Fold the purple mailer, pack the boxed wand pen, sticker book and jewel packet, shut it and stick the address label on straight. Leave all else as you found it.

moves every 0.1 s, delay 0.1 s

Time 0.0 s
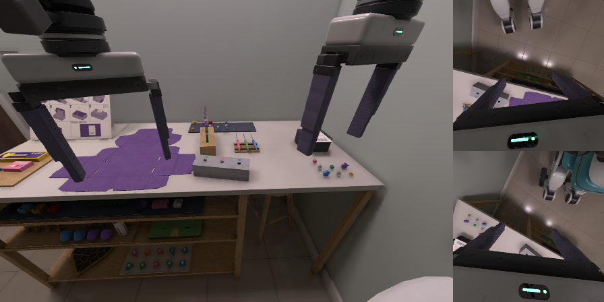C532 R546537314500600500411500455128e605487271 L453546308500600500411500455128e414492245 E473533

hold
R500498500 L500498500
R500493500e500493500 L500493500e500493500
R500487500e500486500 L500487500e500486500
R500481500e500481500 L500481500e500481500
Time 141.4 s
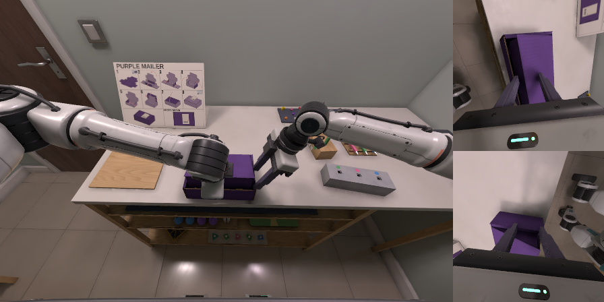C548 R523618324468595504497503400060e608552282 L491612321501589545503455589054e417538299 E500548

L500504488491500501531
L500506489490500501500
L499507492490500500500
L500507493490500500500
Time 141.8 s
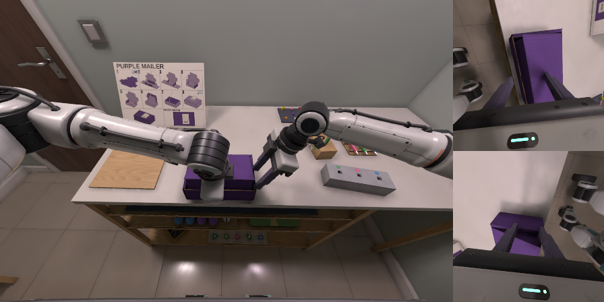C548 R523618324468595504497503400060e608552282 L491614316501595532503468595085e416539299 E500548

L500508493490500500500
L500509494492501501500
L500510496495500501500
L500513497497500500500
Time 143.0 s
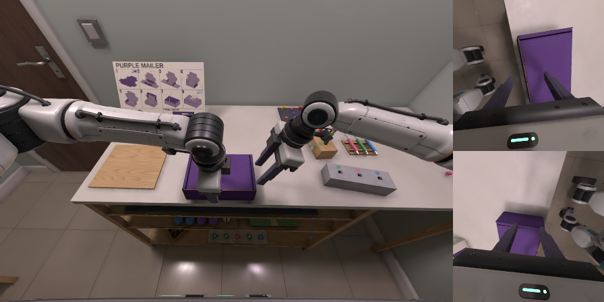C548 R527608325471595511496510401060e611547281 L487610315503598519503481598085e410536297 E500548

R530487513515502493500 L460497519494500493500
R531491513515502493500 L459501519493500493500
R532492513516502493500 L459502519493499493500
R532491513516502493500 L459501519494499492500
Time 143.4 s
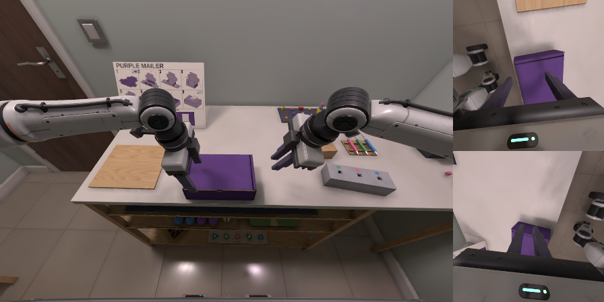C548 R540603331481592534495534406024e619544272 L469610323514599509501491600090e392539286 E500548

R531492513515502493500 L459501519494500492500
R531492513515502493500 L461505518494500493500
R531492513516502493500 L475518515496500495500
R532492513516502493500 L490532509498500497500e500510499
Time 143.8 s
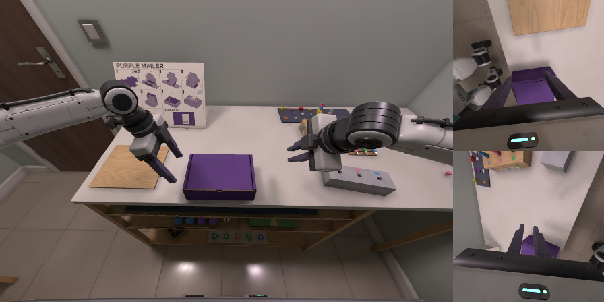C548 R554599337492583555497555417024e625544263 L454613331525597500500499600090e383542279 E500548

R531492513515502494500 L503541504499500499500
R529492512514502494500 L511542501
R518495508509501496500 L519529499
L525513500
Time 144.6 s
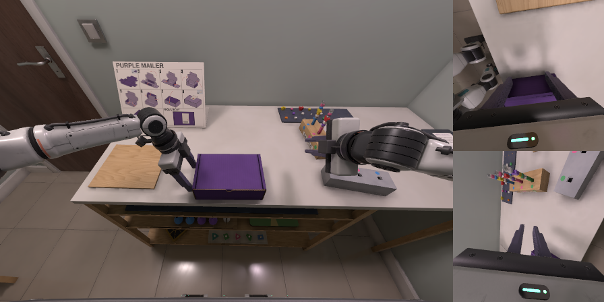C548 R565596342499571570500570429024e630543255 L471630332525597499500500600090e395550288 E500548

L543500500500499500500e530501517
L545500500e532501516
L544500500e532501514
L541501499e532503512
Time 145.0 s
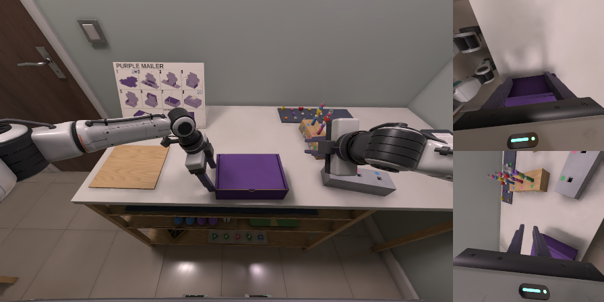C548 R565596342499571570500570429024e629544255 L490630331525597499500501600090e409551295 E500548

L537500500e528501509
L532500500
L523500500
L513497500
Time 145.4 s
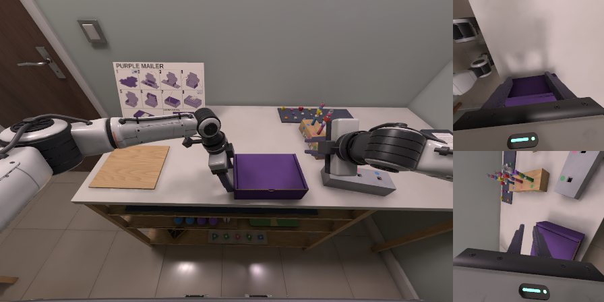C548 R565596342499571570500570429024e629544255 L504630331525597499500501600090e421552298 E500548

L498480501
L485463501500498499500
L476460500500493500500
L473467498498488501460
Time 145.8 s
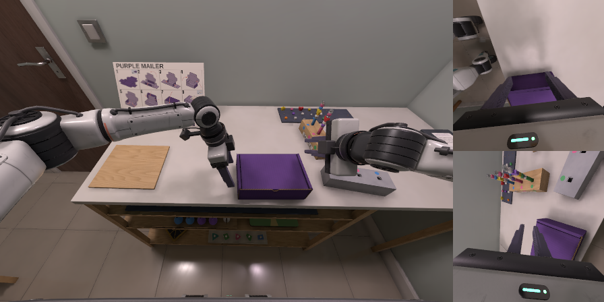C548 R565596342499571570500570429024e630544255 L499618332525597501495500600090e415546298 E500548

L475476498497484501460
L476483498497482501460e479488493
L477488498497482501500e481488493
L477488499498483501460
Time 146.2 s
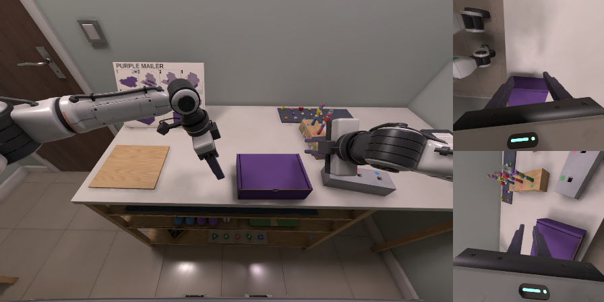C548 R565596342499571570500570429024e630544255 L488609331524597504469504595059e405540295 E500548

L477488499498483501471
L477488498497482501500
L478489498497482501500
L478488499497483501500
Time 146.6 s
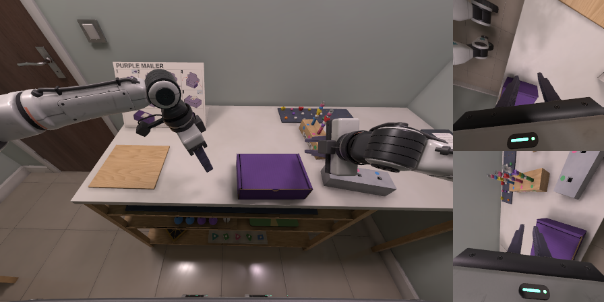C548 R565596342499571570500570429024e630544255 L478604330521598507445506583050e398537291 E500548

L478488499497483501500
L478488498498482501500
L477488498498482501500
L479488499498484501500
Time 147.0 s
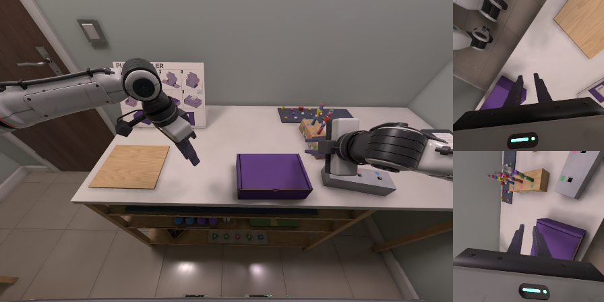C548 R565596342499571570500570429024e630544255 L469598329518598509425508565030e391535286 E500548

L487493499498490501500
hold
hold
hold
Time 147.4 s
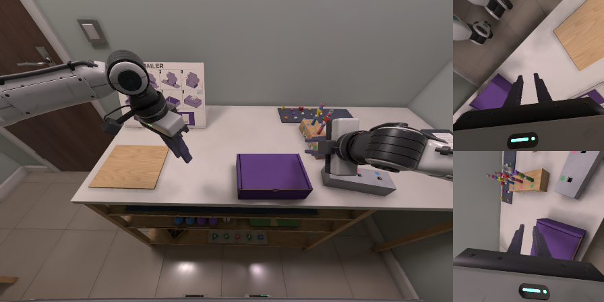C548 R565596342499571570500570429024e629544255 L465596329516598509419508558030e390534285 E500548

hold
B500500497
B500500491
B500500484
B500500477
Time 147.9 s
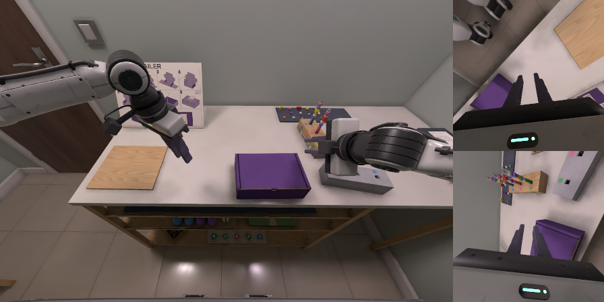C548 R565596342499571570500570429024e630544255 L465597329516598509419508558030e390534285 E500548

R501500499 B500500470
L501500500 B500500464
B500500458
R501500500 B500500452
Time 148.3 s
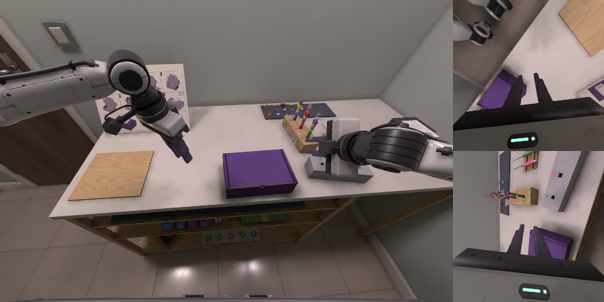C548 R565596341499571570500570429024e630543255 L466596329516598509419508558030e390534285 E500548

B500500447
B500500442
B500500437
B500500432
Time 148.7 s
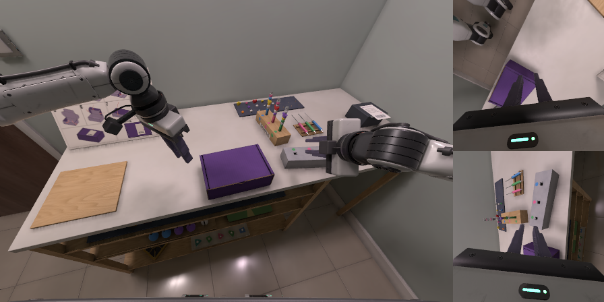C548 R566596341499571570500570429024e630543254 L466597329516598508419508558030e390534285 E500548

L501500500 B500500428
B500500425
B500500423
R501500500 B500500420
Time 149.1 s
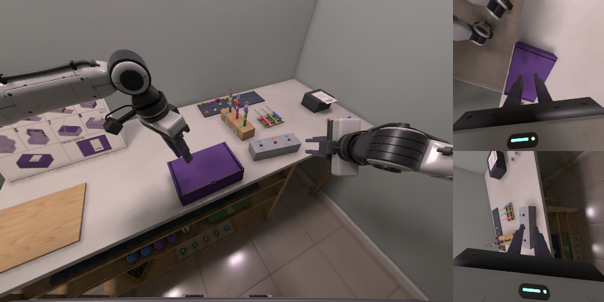C548 R566596341499571570500570429024e630543254 L466597329516598508419508558030e390534285 E500548

R501500499500501500500 B500500418
B500500417
B500500416
B500500415
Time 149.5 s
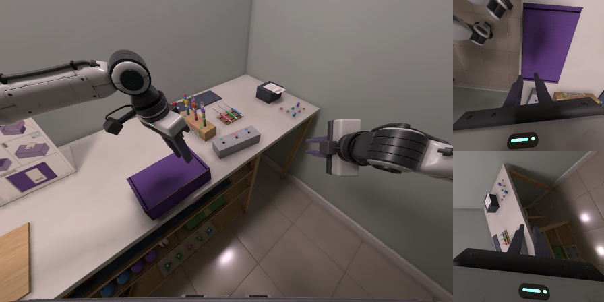C548 R566596341500571571500571429024e630543254 L466597329516598508419508558030e390534285 E500548

B500500416
B500500417
B500500418
B500500420
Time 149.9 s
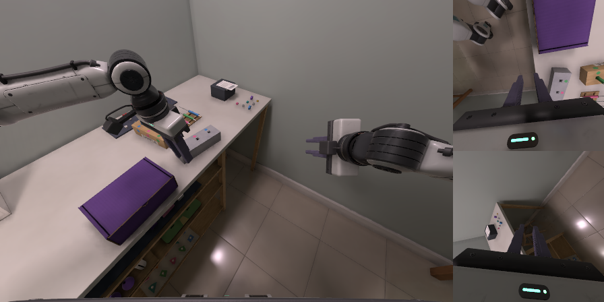C548 R566596341500571571500571429024e630543254 L466597329516598508419508558030e390534285 E500548

B500500423
B500500426
B500500429
B500500433
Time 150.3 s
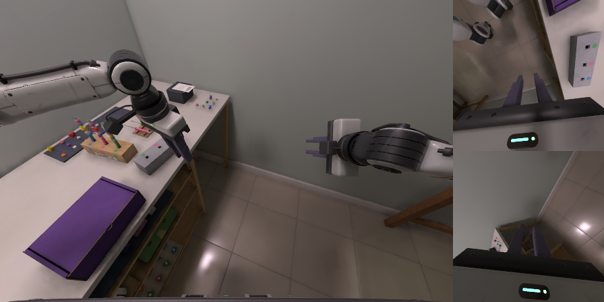C548 R566596341500571571500571429024e630543254 L466597329516598508419508558030e390534285 E500548

R499500501 B500500437
B500500442
B500500447
L499500500 B500500453
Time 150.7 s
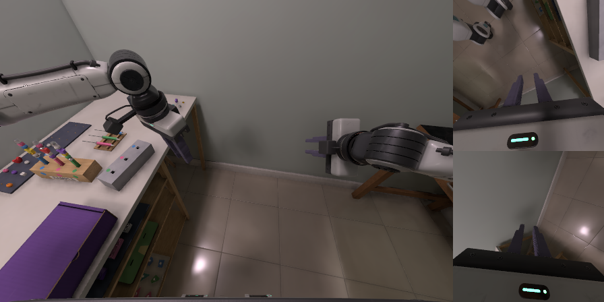C548 R566596341500571570500570429024e630544255 L466597329516598508419508558030e390534285 E500548

B500500459
B500500465
B500500471
B500500478
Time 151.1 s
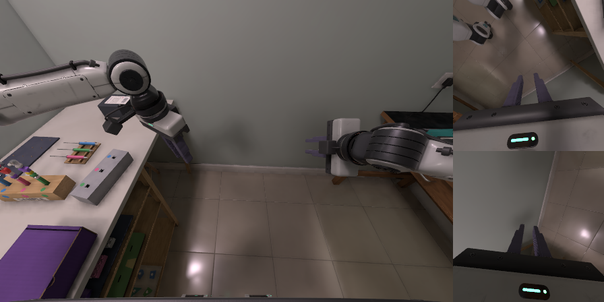C548 R566596341500571571500571429024e630544255 L466597329516598509419508558030e390534285 E500548

R499500500 B500500484
R498500501500499500500 L499500500 B500500491
B502500497
B509500500
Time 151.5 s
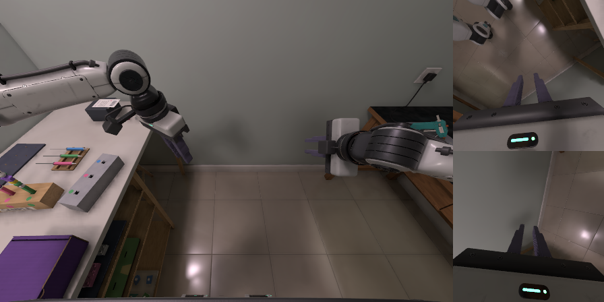C548 R565596342499571571500571429024e630544255 L465596329516598509419508558030e390534285 E500548

B521500500
B534500499
B546500499
B554500499
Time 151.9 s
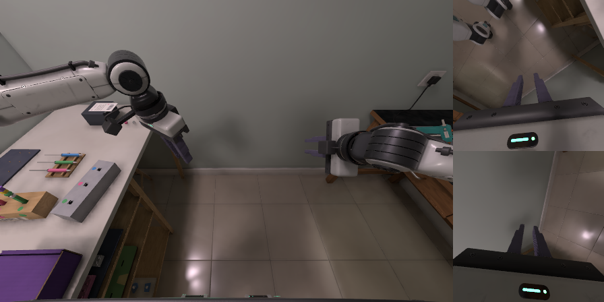C548 R565596342499571571500571429024e630544255 L465596329516598509419508558030e390534285 E500548

B560500499
B563500499
B564500499
B562500499
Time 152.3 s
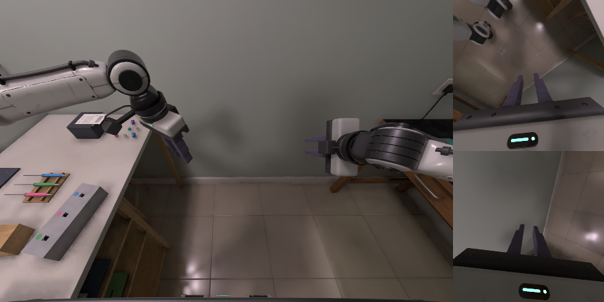C548 R565596342499571570500570429024e630544255 L465597329516598509419508558030e390534285 E500548

B557500499
B550500500
B541500500
B530500500
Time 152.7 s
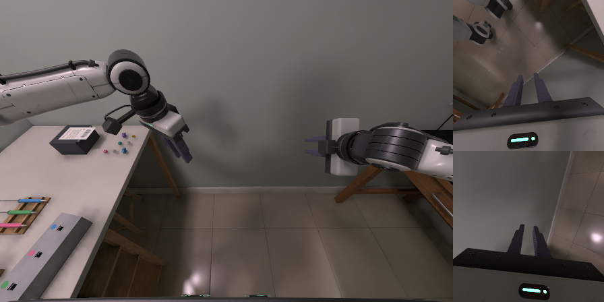C548 R565596342499571570500570429024e630543254 L465597329516598508419508558030e390534285 E500548

B517500499
L500499498 B506500500
B500500504
B499500511
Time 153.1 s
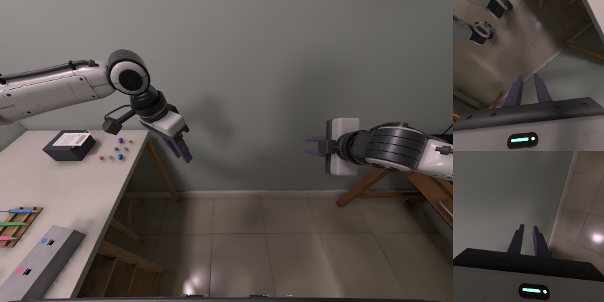C548 R565596342499571570500570429024e629544255 L465597329516598509419508558030e390534285 E500548

B500500518
R500501500 B501500525
L499500500 B501500531
R499500500 B500500537
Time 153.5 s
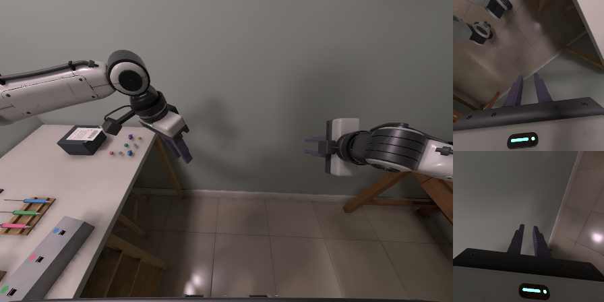C548 R565596342499571571500571429024e630544255 L465597329516598509419508558030e389534285 E500548

B500500543
B500500549
B500500554
L499500500 B500500559
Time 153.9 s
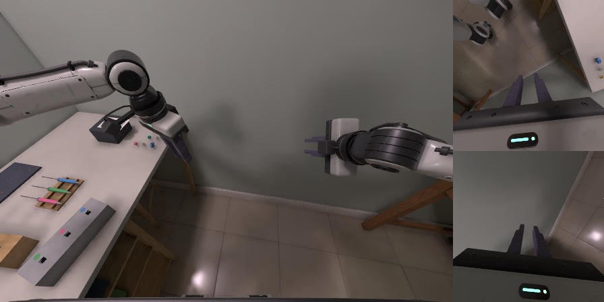C548 R565596342499571570500570429024e629544255 L465597329516598509419508558030e389534285 E500548

B500500564
R499500500 B500500569
B500500572
B500500575
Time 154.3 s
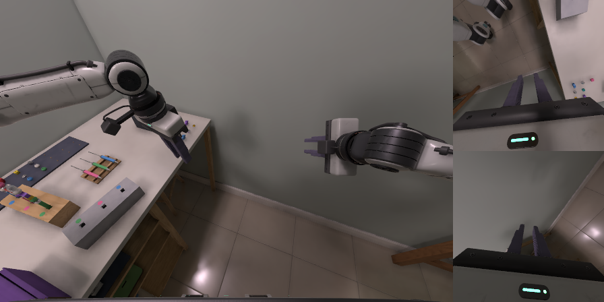C548 R565596342499571570500570429024e629544255 L465597329516598509419508558030e389534285 E500548

R500500500 B500500578
B500500581
B500500583
B500500584
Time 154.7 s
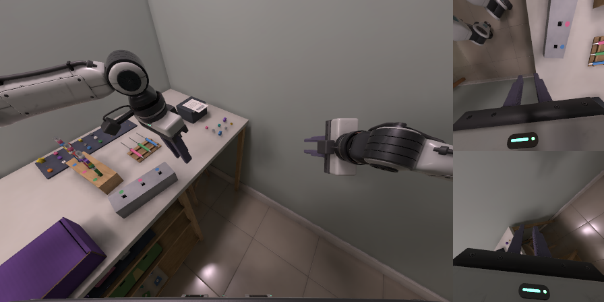C548 R565596342499571570500570429024e629544255 L465597329517598509419508558030e389534285 E500548

B500500584
B500500584
B500500584
B500500583
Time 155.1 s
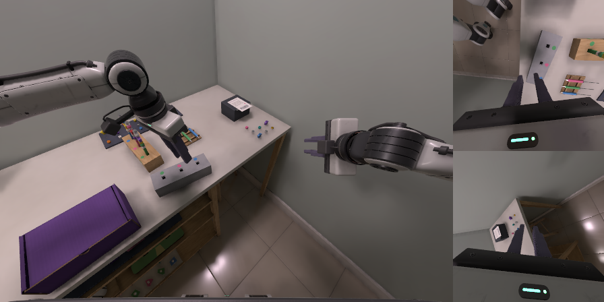C548 R565596342499571570500570429024e629544255 L465597329517598509419508558030e389534285 E500548

B500500582
B500500579
B500500577
B500500574
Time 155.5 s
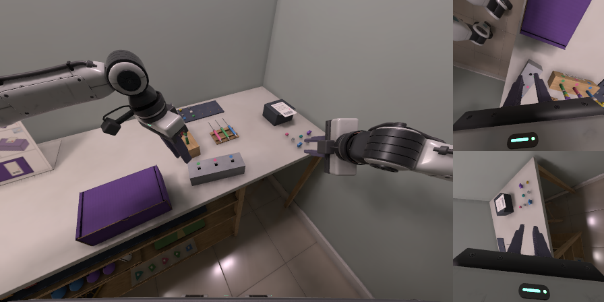C548 R565596342499571570500570429024e629544255 L465597329517598509419508558030e389534285 E500548

B500500570
B500500566
B500500562
B500500557
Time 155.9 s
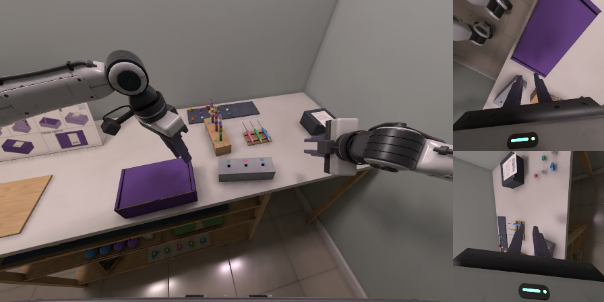C548 R565596342499571570500570429024e629544255 L465597329517598509419508558030e389534285 E500548

B500500552
R501500500 B500500546
B500500540
L501500500 B500500534
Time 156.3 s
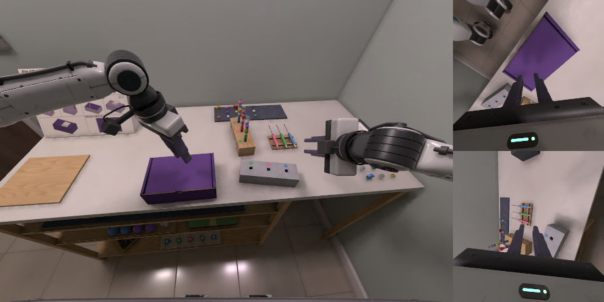C548 R565596342499571570500570429024e629544255 L465597329517598509419508558030e389534285 E500548

B500500528
B500500521
R501500499 B500500514
L501500500 B500500507
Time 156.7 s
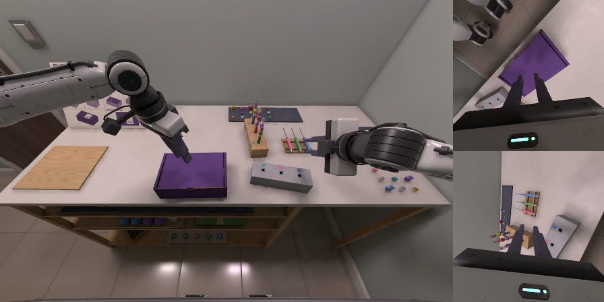C548 R565596342499571570500570429024e630544255 L465597329517598509419508558030e390534285 E500548

hold
hold
hold
hold
R523503501503500500500 L483500506
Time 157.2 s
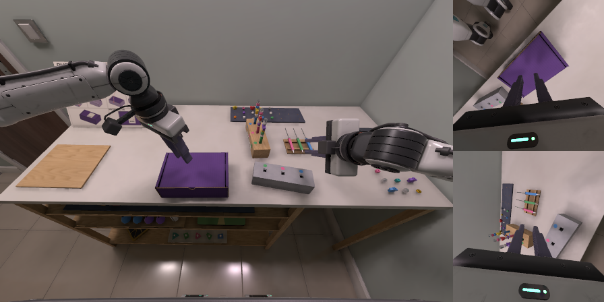C548 R565596342499571571500571429024e630544255 L465597329516598509419508558030e390534285 E500548

R546506502505500500500 L467499512
R555507502506500500500 L460498514500499499500
R554507503506500500500 L460499514
R555508503506500500500 L460500514
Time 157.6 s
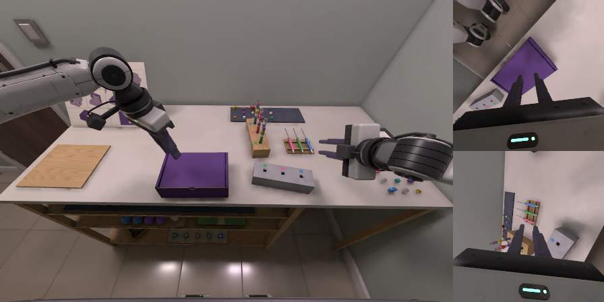C548 R584599343499566575500575434024e635539236 L452596334517598509419509558030e382535278 E500548

R555507503506500500500 L463500513
R554507502506501500500 L477500508
R554507503507501500500 L492500503
R554508503507500500500
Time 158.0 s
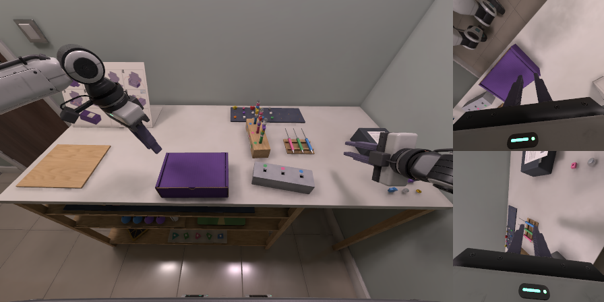C548 R607602344500559581500581441024e636535224 L439596338518598509419509558030e379535275 E500548

R553508502506500500500
R548506503506501499500
R543505503505501499500 L500500500500499500500
R537504502504500500500
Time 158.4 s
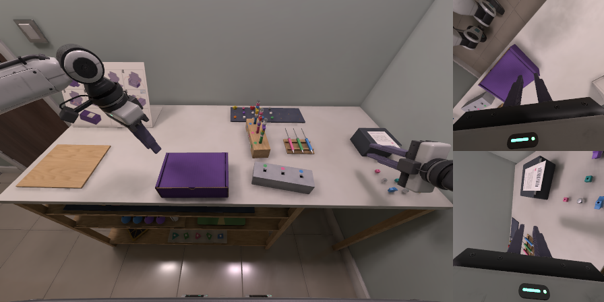C548 R629605345500551586500586449024e636535222 L439596338517598509419509558030e379535275 E500548

R528504501503500500500
R520503501
R517503501502501500500
R518504501
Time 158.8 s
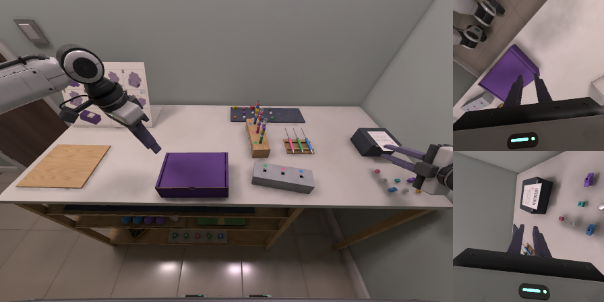C548 R641607346500548588500588452024e636539220 L439596338517598509418509557030e379535275 E500548

R518504502502500500500
R516505501
R515505502
R516506502e501490514 Le500496500
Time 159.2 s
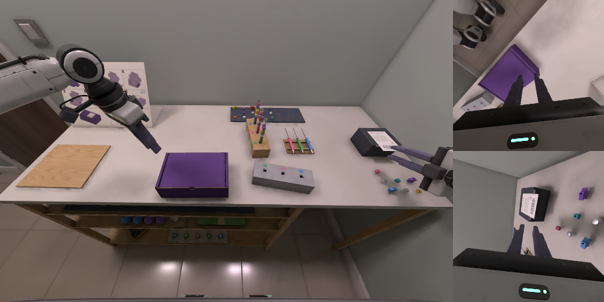C548 R648608346500546589500589454024e636543221 L439596338517598509418509557030e379536275 E500548

R516505503
R519506502
R520507502
R516505503
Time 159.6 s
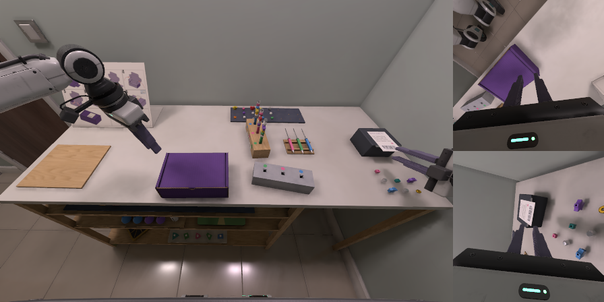C548 R655611347500546589500589454024e636539228 L439596338517598509418509557030e379535275 E500548

R513504503
R511504502
R506503501
hold
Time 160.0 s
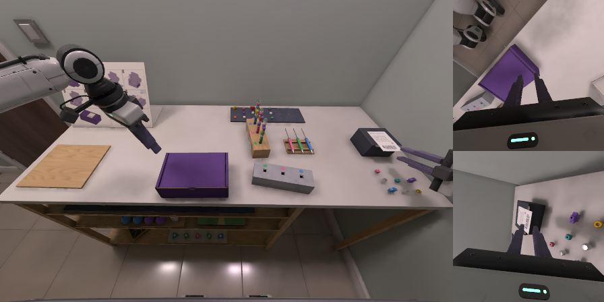C548 R660613348500546589500589454024e636537233 L439596338517598509418509557030e379535275 E500548

R500499501
hold
R500501501501500500500
R499505505504500500500
